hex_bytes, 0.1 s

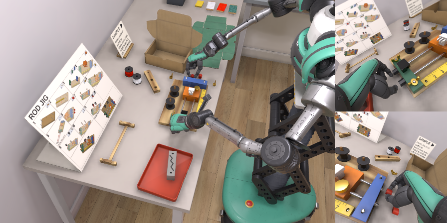R 135 1113 1238, -7 96 -25, -96 1 28, 5, tips 15 33 124, 16 61 125, 7 45 63, -10 42 56, -22 42 51. L 69 1112 897, 11 97 23, 92 -1 -39, 15, tips 15 -26 124, 15 -68 125, 7 -44 75, -10 -40 66, -21 -39 59. Base. Camera 1157, 1 75 67, 100 -1 0

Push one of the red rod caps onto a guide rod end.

8077F47FE80980A802FFF8008008008008008008008008008008008008008008008117FF8077FC80080ED72800800800800800800800800800800800800800800800800800800
